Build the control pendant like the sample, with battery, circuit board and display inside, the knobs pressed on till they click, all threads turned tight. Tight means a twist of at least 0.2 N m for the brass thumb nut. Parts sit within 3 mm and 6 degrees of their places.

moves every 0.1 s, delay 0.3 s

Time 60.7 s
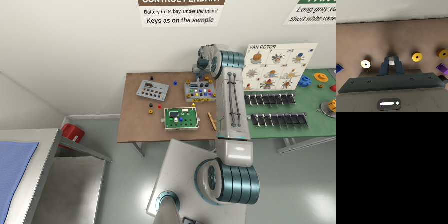C562 R559695423500600500600500507015e558591347

R500475499
R498463494
R495460485
R490469471
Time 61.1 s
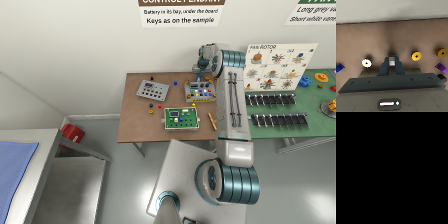C562 R559690423500600501600500507015e558588346

R486483457500501500500
R484494450
R483498449
R483500449
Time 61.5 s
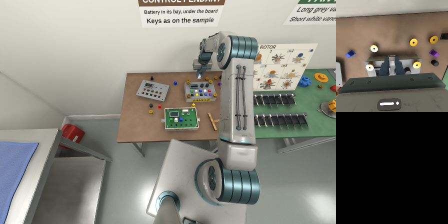C562 R555678412500600501600500507015e557569339

R483500449499501500500
R483500448
R483500448
R483499449
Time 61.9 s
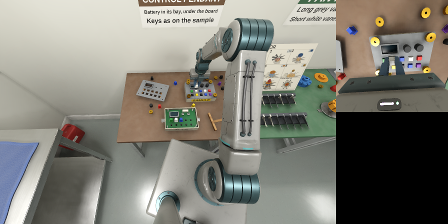C562 R548677390500600501600500506015e553554330

R483499449
R483500449500501500500
R483500449
R484500450499501500500
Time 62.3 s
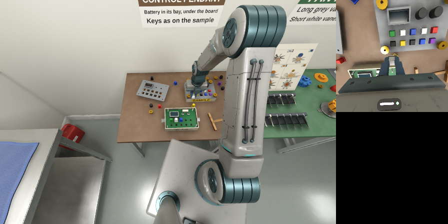C562 R541677369500600501600500505015e548544322

R484501452
R487506461
R490511471
R495515483
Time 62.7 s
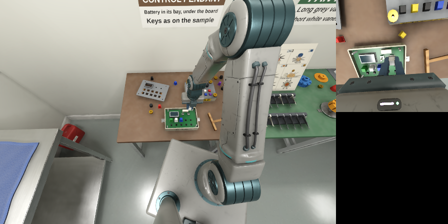C562 R534677348500600501600500504015e542538314

R498517492
R499515497
R499511499
R500505500
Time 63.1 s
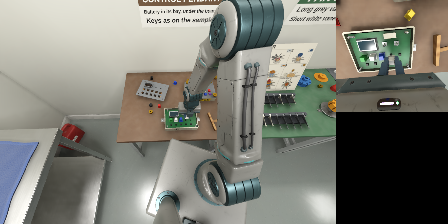C562 R531683339500600500600500504015e538540316

hold
hold
R500500500
hold
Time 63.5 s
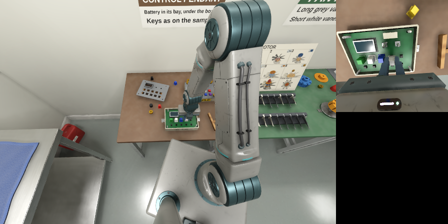C562 R531686339500600500600500504015e537542318

R500502500
R499503501
R499504501
R500505500
R500506500
R500506500
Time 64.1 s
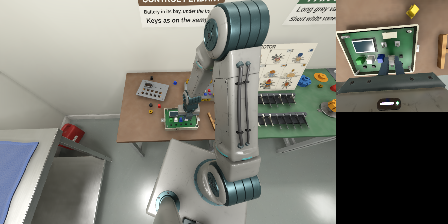C562 R531687339500600500600500504015e537543319

R500504499500501500500
hold
hold
R500500499500500500510
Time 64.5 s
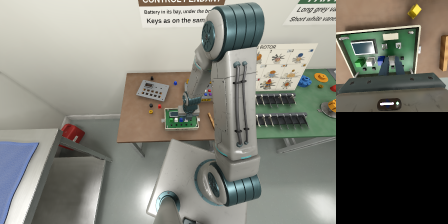C562 R531689339500600501600500504015e536545320

R500500499500500500505
hold
hold
hold
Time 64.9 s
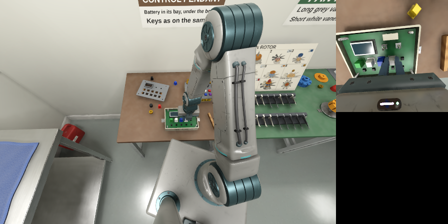C562 R531689339500600501600500503023e536545320

hold
R500487501
R496474503
R483470511
R468475520
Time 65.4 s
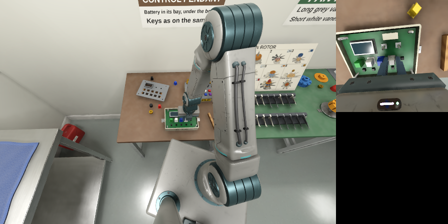C562 R531689339500600501600500503020e536544319

R457485528
R453494530
R452500531
R452501532
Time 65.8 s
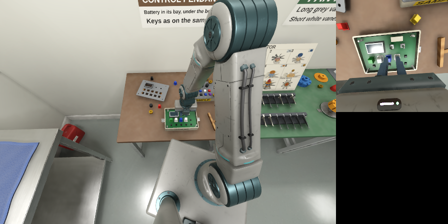C562 R522678345500600501600500503020e532539312

R452502532
R455506529
R467516521
R481525512
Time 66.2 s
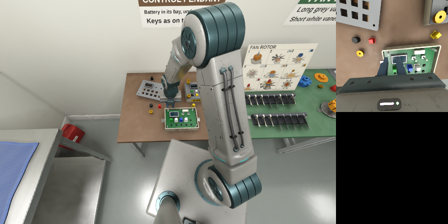C562 R501677358500600500600500503020e521546316

R493526505
R499521501
R500511500
R501504500
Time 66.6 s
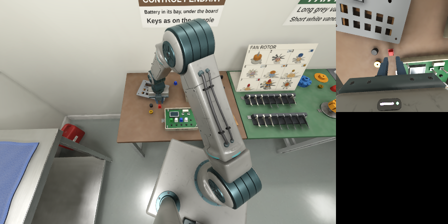C562 R489685366500600500600500503020e514555321

hold
hold
R501507499500500500512
R501513499
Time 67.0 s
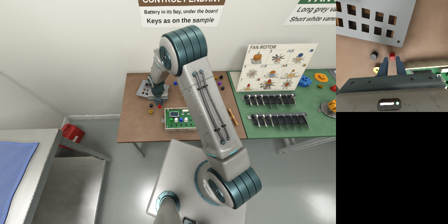C562 R489689366500600501600500503020e513557323

R501515500
R501510501
R501506500
hold
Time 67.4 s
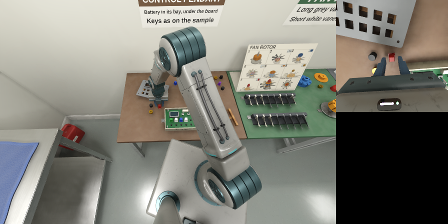C562 R489693366500600501600500503032e512560324

hold
hold
R500499500500500500480
hold
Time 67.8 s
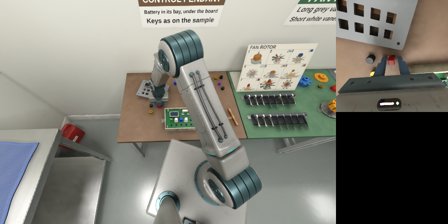C562 R489695366500600501600500503032e512561325

hold
hold
hold
R500500499500500500496
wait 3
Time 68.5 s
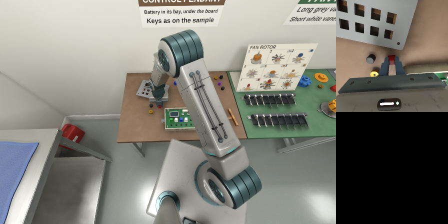C562 R489695366500600501600500503015e512561325

R500488500
R501475500
R507462497
R515459492
R528469485
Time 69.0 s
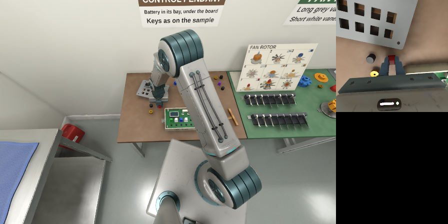C562 R489691366500600501600500503015e513558323

R541485478
R547495475
R548499474
R548500473
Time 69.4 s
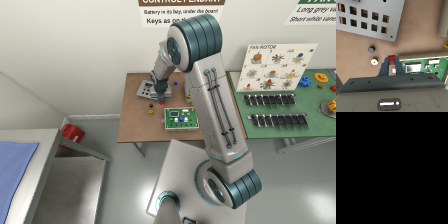C562 R498678361500600501600500503015e522545316

R548500474
R547500474
R545501475
R537505480
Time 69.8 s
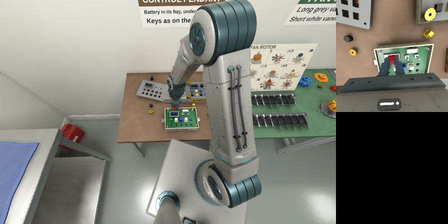C562 R518677351500600501600500503015e533539313

R527511485
R516516491
R508517496
R503515499
